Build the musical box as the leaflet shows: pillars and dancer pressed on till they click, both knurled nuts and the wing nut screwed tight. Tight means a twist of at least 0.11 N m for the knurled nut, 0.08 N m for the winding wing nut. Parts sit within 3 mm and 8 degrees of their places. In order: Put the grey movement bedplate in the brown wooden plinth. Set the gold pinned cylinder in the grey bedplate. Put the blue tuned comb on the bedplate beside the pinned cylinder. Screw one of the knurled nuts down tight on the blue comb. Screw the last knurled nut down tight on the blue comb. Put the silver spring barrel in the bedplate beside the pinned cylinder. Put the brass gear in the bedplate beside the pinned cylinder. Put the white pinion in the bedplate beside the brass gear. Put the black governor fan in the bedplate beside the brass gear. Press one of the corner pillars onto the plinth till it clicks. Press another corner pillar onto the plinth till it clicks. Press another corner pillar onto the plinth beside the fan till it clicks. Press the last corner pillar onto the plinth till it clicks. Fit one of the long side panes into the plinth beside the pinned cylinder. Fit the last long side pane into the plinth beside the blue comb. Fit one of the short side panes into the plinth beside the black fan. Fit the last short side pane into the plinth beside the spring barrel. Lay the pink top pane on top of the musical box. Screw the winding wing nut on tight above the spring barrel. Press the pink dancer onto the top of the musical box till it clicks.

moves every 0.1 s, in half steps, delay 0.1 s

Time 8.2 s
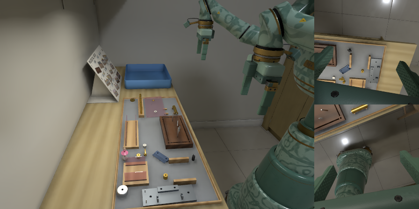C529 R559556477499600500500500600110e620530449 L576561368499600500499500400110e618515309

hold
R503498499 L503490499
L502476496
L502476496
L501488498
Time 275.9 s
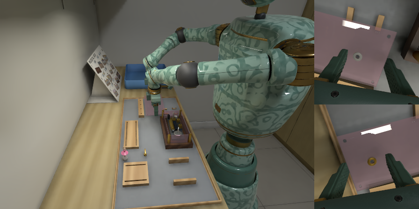C529 R501630505508599491510490401064e544545556 L505631467504599516513515402064e535552399

R503456486 L501452512e492464494
R502446487 L504442511506498501500
R502434487 L504432511
R504430487 L502426510504500500500
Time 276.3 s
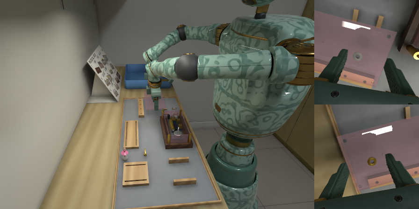C529 R501620505508599491510490401064e545541557 L505621467503599516513516402064e533545397

R513430478496508500500e509470509 L499426502504508500500
R521436466496518500500e504468504 L499434488506516501500
R532456449496526500500e500480500 L498454472507526499500
R538474436496532500500 L499474462507532499500
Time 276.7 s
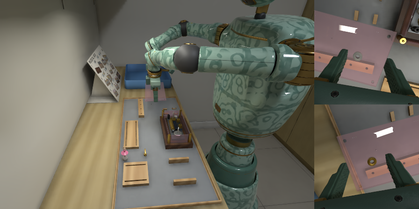C529 R504606502506599491502491400065e547535559 L504607464504599516505516401064e531537392

R540488433496534500500 L500488460508534502500
R540494433497534501500 L502494465508534502500
R540496433497536501500 L501496467507534499500
R537498434495536502500 L501496471507536499500
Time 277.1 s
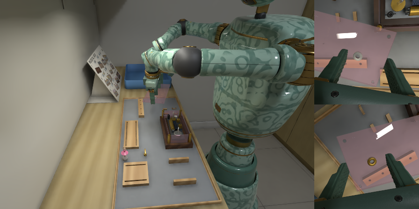C529 R512604490503600492477493403065e545533557 L503606453507599516480517404065e529536381

R535498435495534502500 L501498476507536499500
R534498436495534502500 L502498479507534499500
R531496437495536502507 L504496479507534499507
R529496434496536503500 L504496482505536498500
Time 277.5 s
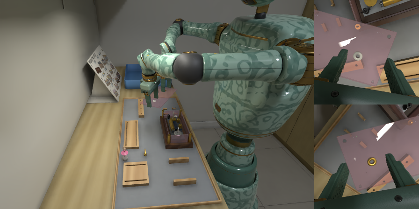C529 R520605479500600492452493412065e538532552 L502606445510598515455518412064e529539375

R526496435496534503500 L505496485505536498500
R526498435496534504500 L507496486507536499500
R524496434496536504500e456488436 L512496484507534499500
R522496433496534504500e457484429 L512496484505534498500
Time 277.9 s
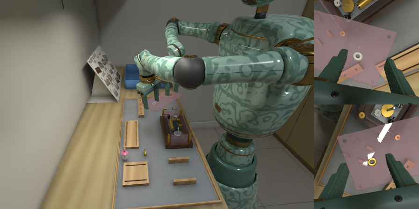C529 R527605467497600493431493428065e529531542 L501605439512598512434517427065e530540371

R520496432496534504500e461488427 L512498486506536496500
R518498433495534506500 L513498487504536496500
R517498430496536507500 L516496486504534497500
R516498428497536505500 L517496484504536497500
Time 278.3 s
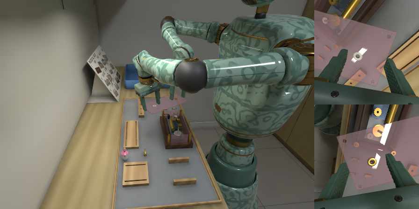C529 R533605454494600495415492448065e521528526 L501605433514599509417517447065e530541368

R513498424497534505500 L520498479504536496500
R512500423496534507500 L521500477504536496500
R512504423496534507500 L523504476504534497500
R510512427496532507500 L525512477502532496500
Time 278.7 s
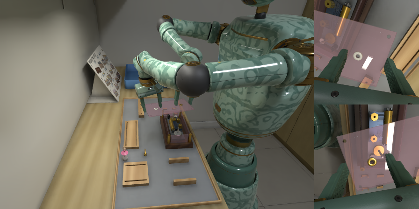C529 R538605439492600497405492471065e515525505 L502605427515599505406516470065e531542363

R503522444496526507500 L523522485503526495500
R497528461497520505500 L521530495503520495500
R493526479497512505500 L516528499
R488520492 L514522503500504496500
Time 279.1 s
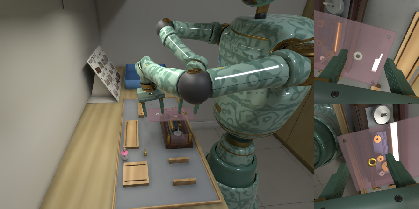C529 R542611429492600499401491488065e515528489 L504610423515599503402516486065e532546360

R488510496 L513512504
R487502498
L513502504
hold
hold
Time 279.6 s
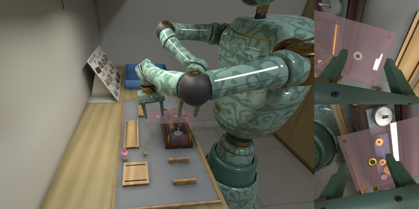C529 R542613428491600498401491489065e515530488 L504612423515599502402515487064e532548360

R486500497 L513502504
R487502496 L513504506
R487504496 L513508506
R486506497 L513510504
R487508498 L513510504
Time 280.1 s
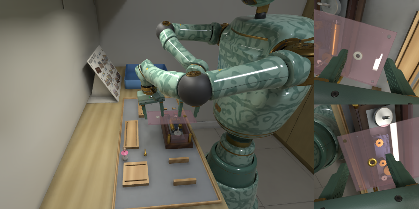C529 R542614428491600498401491489065e515531487 L504613423515599502402515487065e532548361

R487508498 L513510504
R486508497 L513510506
R486506497 L513510506
R487506498 L513510504
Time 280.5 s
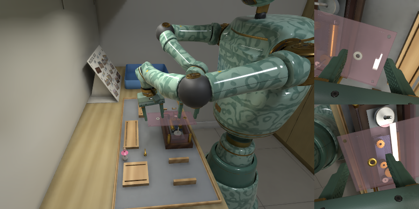C529 R542616428491600498401491489065e515532487 L504615423515599502402515487065e532550361

R487508498 L513510504
R486508497 L513510504
R486508497 L513510504
R487506498 L513510504
